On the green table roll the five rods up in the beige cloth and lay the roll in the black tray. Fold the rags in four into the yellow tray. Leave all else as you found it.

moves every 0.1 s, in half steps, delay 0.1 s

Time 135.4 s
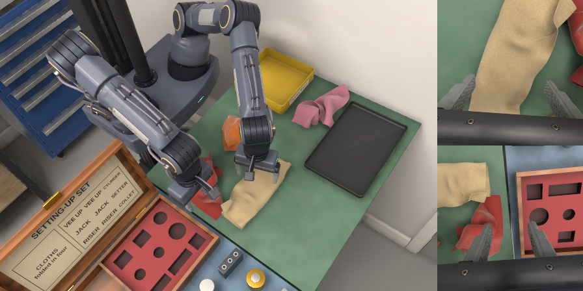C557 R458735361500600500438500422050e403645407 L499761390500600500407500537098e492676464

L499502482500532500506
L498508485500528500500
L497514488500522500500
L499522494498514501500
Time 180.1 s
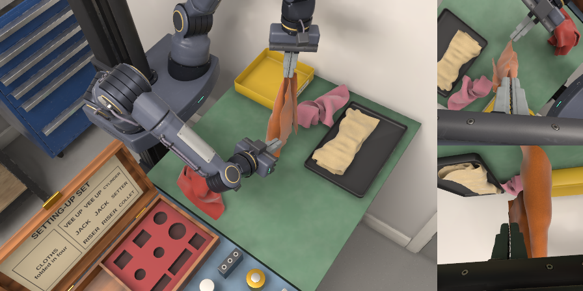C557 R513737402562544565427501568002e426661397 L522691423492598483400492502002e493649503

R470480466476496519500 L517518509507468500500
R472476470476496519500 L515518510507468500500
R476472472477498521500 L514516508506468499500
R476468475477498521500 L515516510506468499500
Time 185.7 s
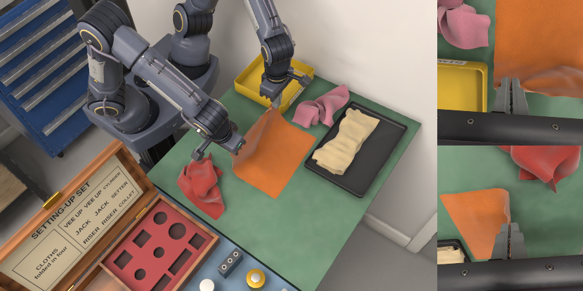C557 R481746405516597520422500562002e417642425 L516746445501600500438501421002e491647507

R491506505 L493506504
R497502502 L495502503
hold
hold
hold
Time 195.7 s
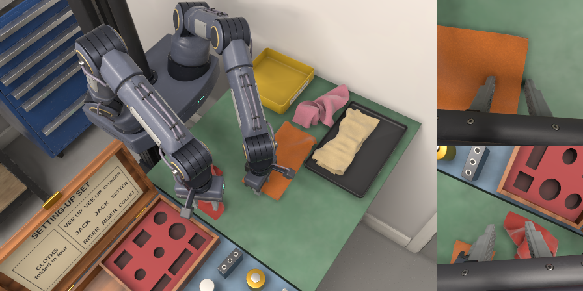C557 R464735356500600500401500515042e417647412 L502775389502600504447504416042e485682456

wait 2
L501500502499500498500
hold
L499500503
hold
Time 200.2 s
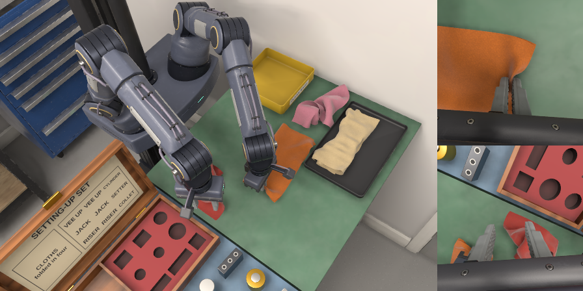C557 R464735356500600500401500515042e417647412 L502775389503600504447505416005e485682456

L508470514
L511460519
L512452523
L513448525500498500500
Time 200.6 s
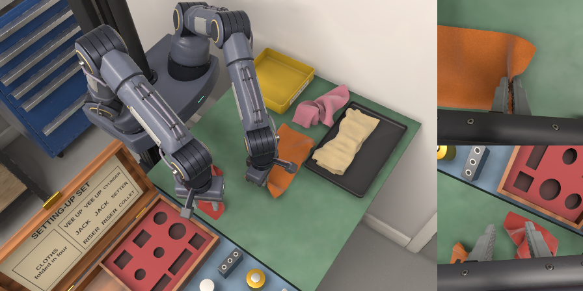C557 R464735356500600500401500515042e417647412 L504769392503600503447504416005e486676460

L517446527498496501500e514468531
L519442531498494501500e516466535
L521436534498492501500
L522432536498490501500
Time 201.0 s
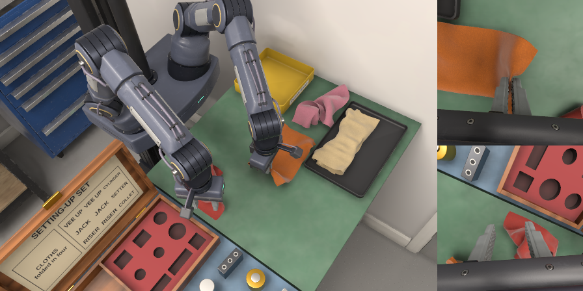C557 R464735356500600500401500515042e417647412 L507759396503600503449504414005e488670466

R499500503 L523432538497488502500
L524430539498488504500
L523432538499488503500
R499498503 L521432539498486501500
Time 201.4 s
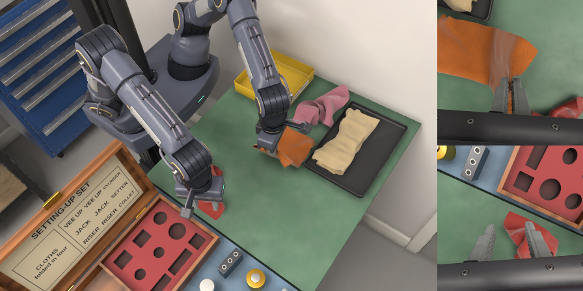C557 R464736356500600500401500515042e417647411 L512744404501600501456501410005e489660477

L518430538498482501500
L515432540500478500500
L512432539500474500500
L508430540500472500500
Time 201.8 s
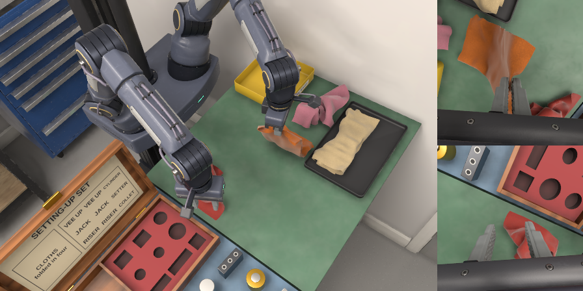C557 R464736356500600500401500515042e417647412 L516730412500600500469500405005e488654485

L509430541500470500500
L509432541500470500500
L509430541500470500500
L508438544500470500500
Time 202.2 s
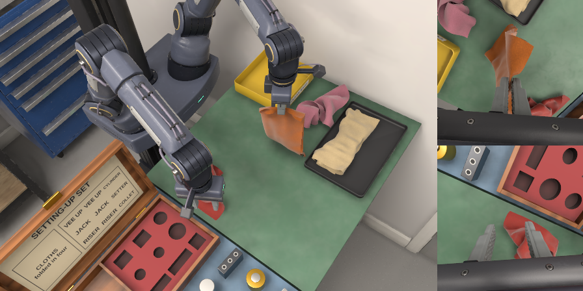C557 R464736356500600500401500515042e417647412 L518716420500600500489500401005e485649493

L509450546500468500500
L512462551500466500500
L511472554501468502500
L511482557501468502500
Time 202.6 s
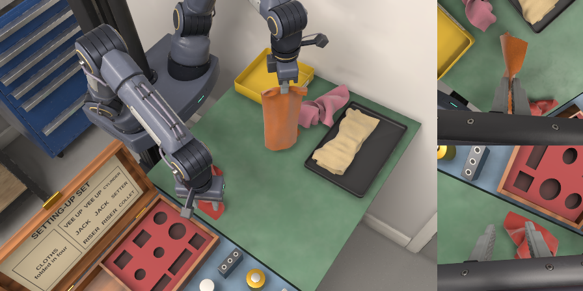C557 R464736356500600500401500515042e417647411 L520707428500600500509500400005e484646498

L514488557500466500500
L514490557502466499500
L512490558502466499500
L512488558500466500500
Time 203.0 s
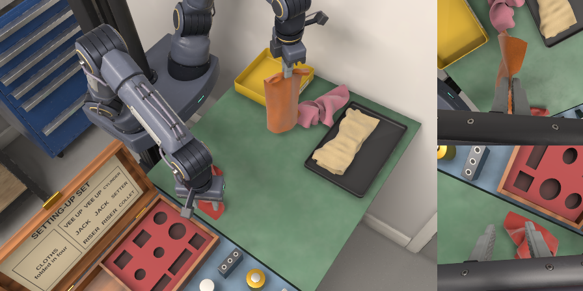C557 R464736356500600500401500515042e417647411 L523704439500600500532500405005e482642506

L512488558500468500500
L512492558501468502500
L511494557504470502500
L511496557504474502500
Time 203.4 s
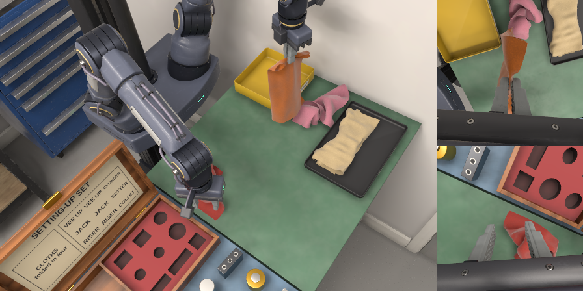C557 R464736356500600500401500515042e417647411 L526702452499600500555501416005e480640516

L511500557505478504500
L511502557506480506500
L511504557509480506500
L508504556509480506500
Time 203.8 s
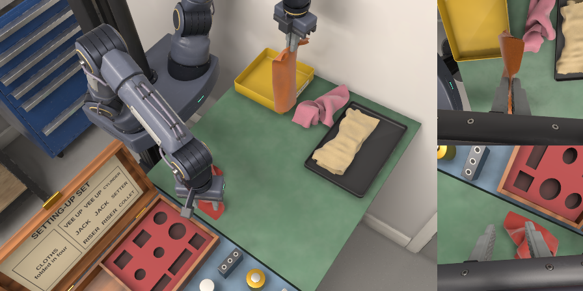C557 R464735356500600500401500515042e417647411 L528703462496600503566505425005e479640520

L507504554506482506500
L508504549506484506500
L507504543506486506500
L504502530505490504500
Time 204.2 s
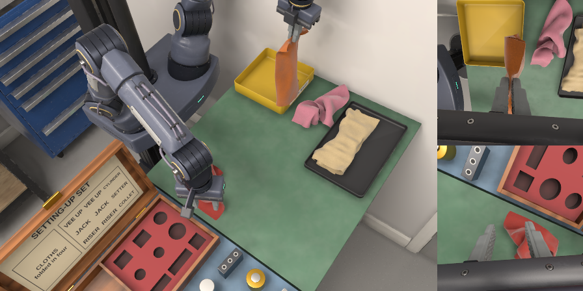C557 R464735356500600500401500515042e417647411 L530704474491599508575512436005e480640524

L501500521503494501500
hold
hold
L498498501
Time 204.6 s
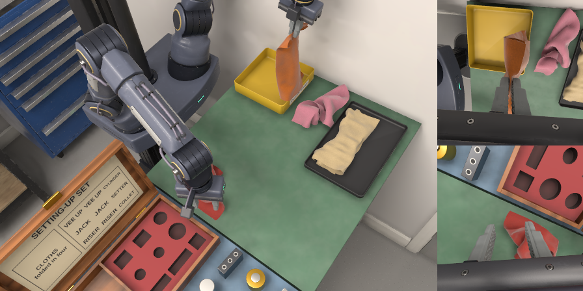C557 R464735356500600500401500515042e417647411 L531704477489599509578514439005e479639525

hold
hold
hold
hold
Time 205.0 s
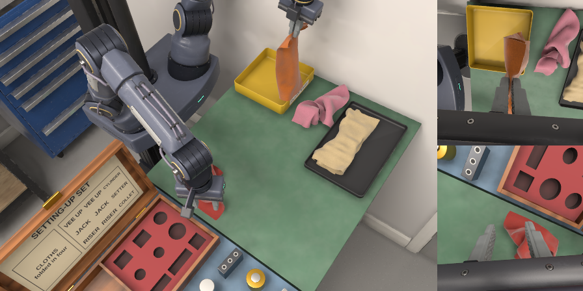C557 R464735356500600500401500515042e417647411 L531704477489599509578514439005e479639525

L497500499
hold
hold
hold
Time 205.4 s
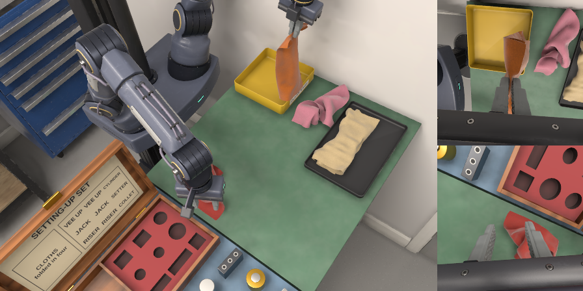C557 R464735356500600500401500515042e417647411 L531704477489599509578514439005e479639525

hold
hold
hold
hold
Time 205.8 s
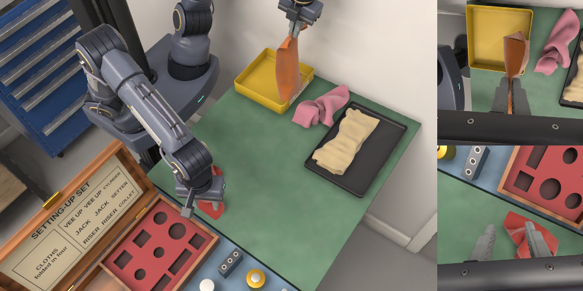C557 R464735356500600500401500515042e417647411 L531704477489599509578514439005e479639525

L496500505
L491502508
L487506513
L482510516
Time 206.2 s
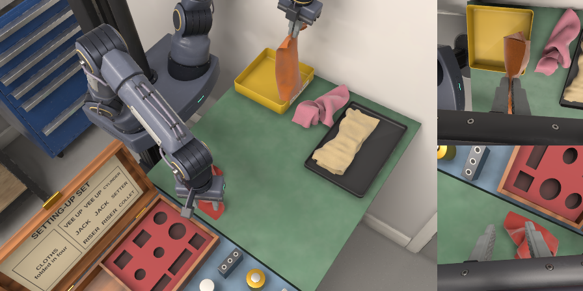C557 R464736356500600500401500515042e417647411 L530705477489599509578514439005e479639525

L481514519
L481518519
L486522515
L488526512
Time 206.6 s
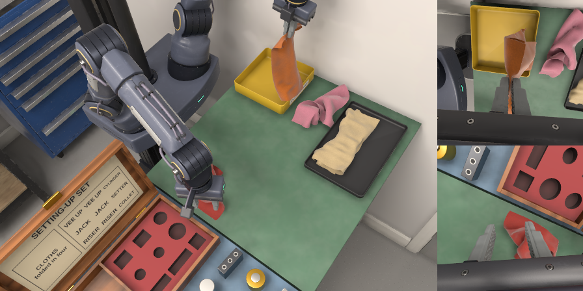C557 R464735356500600500401500515042e417647411 L527708480490599509578514439005e477639529

L488526512
L487526513
L483526515
L480526517
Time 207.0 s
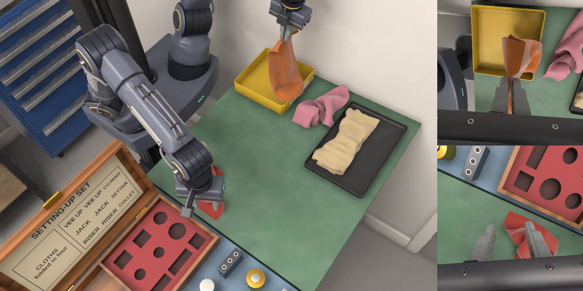C557 R464736356500600500401500515042e417647411 L524714483489599509578514439005e476639532

L478524518
L476522519
L476522519501500502500
L476524519
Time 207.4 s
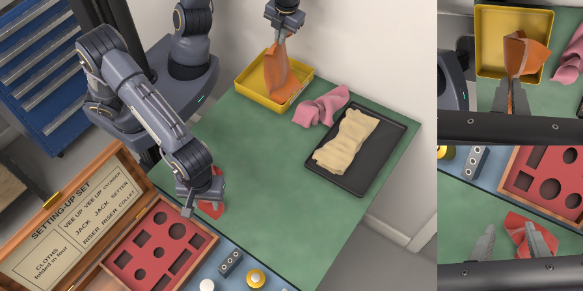C557 R464735356500600500401500515042e417647411 L521718486490599509578514439005e474639535

L476528519502500503500
L476528519503498505500
L476528519504498507500
L474528518506500506500
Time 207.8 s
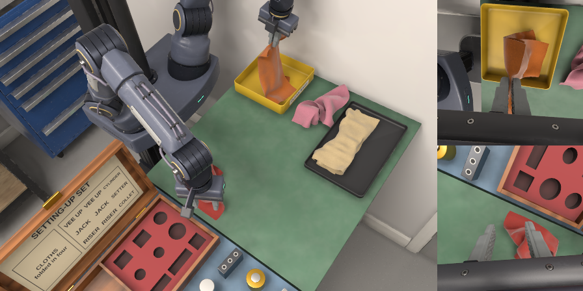C557 R464735356500600500401500515042e417647411 L516724490487599510577516439005e474639537

L474528518506500506500
L476528519506500506500
L476528519504500507500
L476528519504500507500
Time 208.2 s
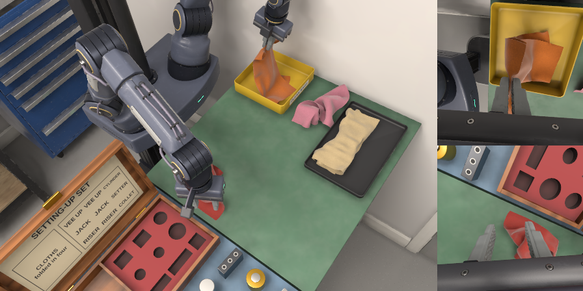C557 R464735356500600500401500515042e417647411 L512730493483597514577522440005e474639537

L478528518503500505500
L478530518503500505500
L480530514
L482530513
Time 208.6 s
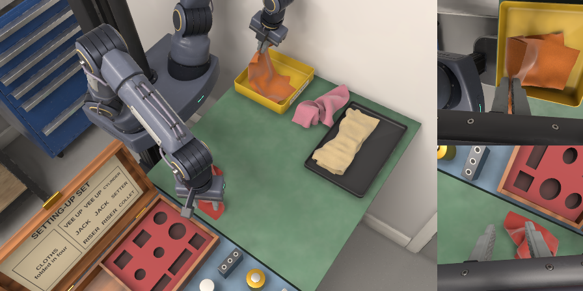C557 R464735356500600500401500515042e417647411 L507737497478596517575527440005e475639536

L484528512
L484526512
L489518509
L492512507
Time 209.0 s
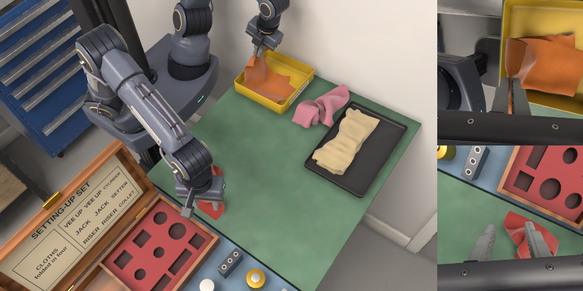C557 R464735356500600500401500515042e417647411 L504742499478596517575527440005e475639536

L495506503
L497502502
hold
hold
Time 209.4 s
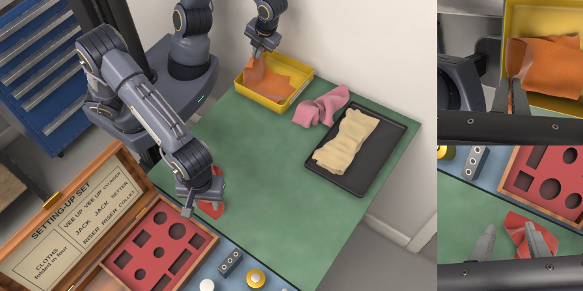C557 R464735356500600500401500515042e417647411 L503744500478596517575527440005e475639536

hold
L500492500
L502482496499500498500
L506468491497500495500
L509456488496500493500
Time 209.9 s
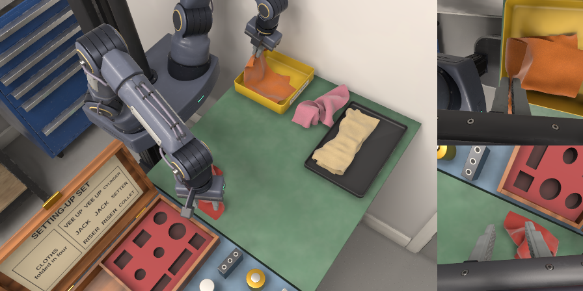C557 R464736356500600500401500515042e417647411 L504742499479596516576526440005e475639537

L514444485495500491500
L516438481492500491500
L517434478492500491500
L516434476492502491500
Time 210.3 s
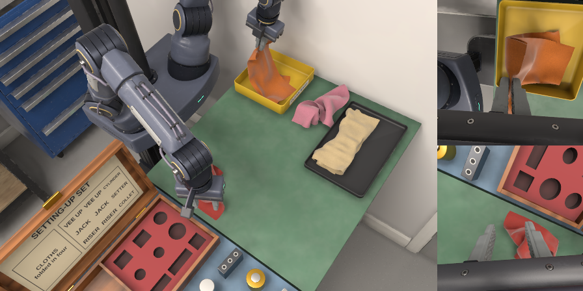C557 R464736356500600500401500515042e417647411 L507731496485598512577519439005e471639542

L515434470492506491500
L513438467492508491500
L512438462492512491500
L513438459492514491500
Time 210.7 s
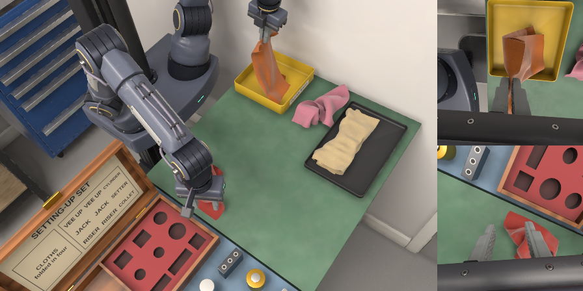C557 R464735356500600500401500515042e417647411 L511716488493600506574509434005e469640546

L510442454492516491500
L508446451493518492500
L503456447494522494500
L500468442495524496500
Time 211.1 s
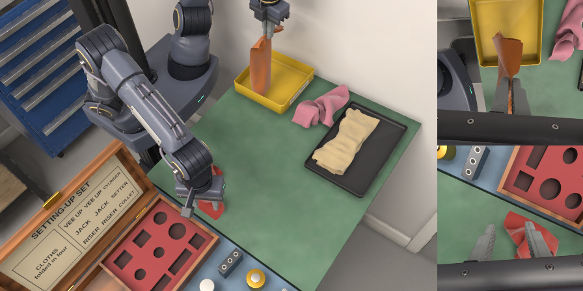C557 R464735356500600500401500515042e417647411 L513706480498600502567503426005e470639544

L492480432496528498500
L488488426497532499500
L485494425499534498500
L484496423499534498500
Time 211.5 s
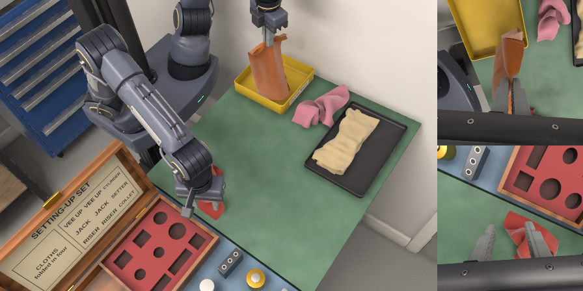C557 R464736356500600500401500515042e417647411 L511702465500600501550501414005e473638535

L485496425500534500500
L485494425498534501500
L484496423498536501500
L484496423497534499500
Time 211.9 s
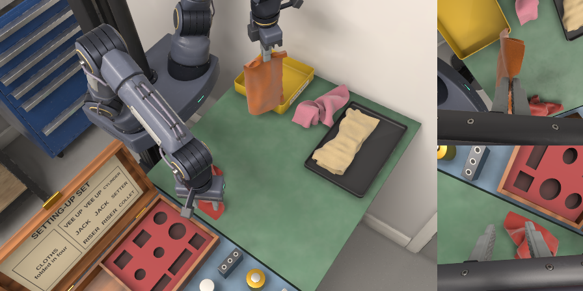C557 R464736356500600500401500515042e417647412 L508702447500600501525501403005e477639519

L485496425500534500500
L485494425500534500500
L484496423500534500500
L484498423497534499500
